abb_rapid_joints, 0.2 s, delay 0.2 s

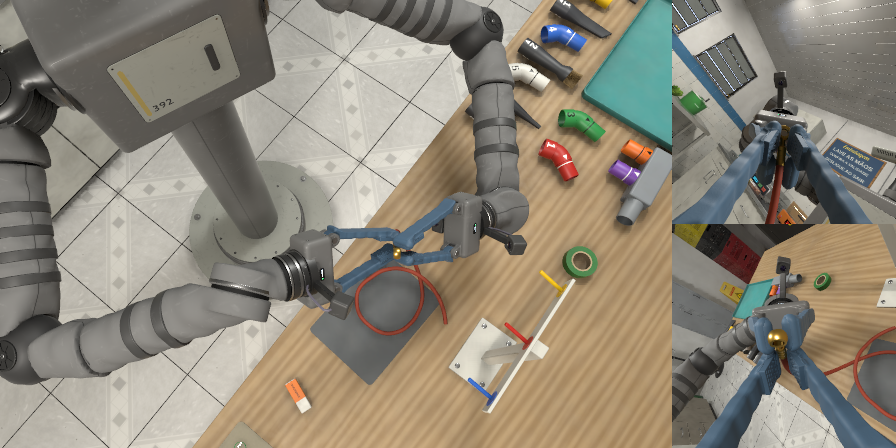R joints 74 26 -68 107 -104 52 -163, 496 148 265, 9 89 -45, 71 -37 -60, 9. L joints 45 53 -58 89 -12 80 -89, 520 159 286, -1 -86 51, -70 37 61, 8. Camera 635 -16 1025, -26 14 -96, 51 86 -2
T_ROB_R: MoveAbsJ [73.5,26.2,-68.2,107.3,-104.2,52.3,-162.6], vmax, fine, tool0;
T_ROB_R: g_MoveTo 8.7;
T_ROB_L: MoveAbsJ [45.2,52.7,-58.0,89.5,-11.6,80.3,-89.1], vmax, fine, tool0;
T_ROB_L: g_MoveTo 8.4;

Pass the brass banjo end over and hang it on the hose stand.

T_ROB_R: g_MoveTo 7.6;
T_ROB_L: g_MoveTo 26.5;
